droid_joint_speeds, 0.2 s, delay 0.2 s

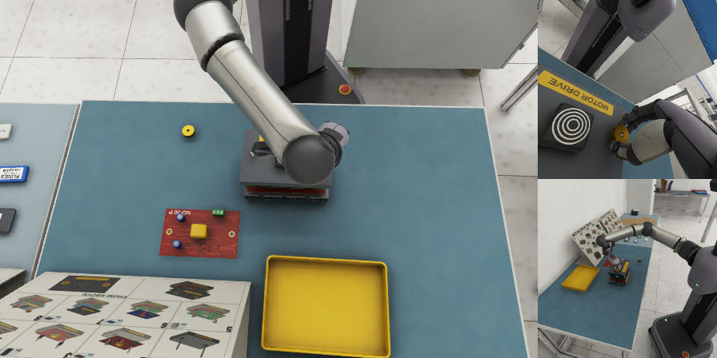R joints 117 50 51 67 -33 -97 -113, 483 -266 123, 0 0 -100, -52 85 0, 20, tips 13 22 104, 20 55 105, 5 54 104, -8 36 47. Torso joints 623. Base. Camera 717 -472 775, -34 13 -93, 47 88 -5

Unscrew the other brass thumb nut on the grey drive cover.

[0.20, 0.30, -0.11, 0.35, 0.05, 0.51, 0.73, 0.72, 0.000, -0.051, 0.010, 0.000, 0.031, 0.005, 0.000, 0.020, 0.005, 0.000, 0.000, 0.000, 0.000, 0.000, 0.000, 0.00]
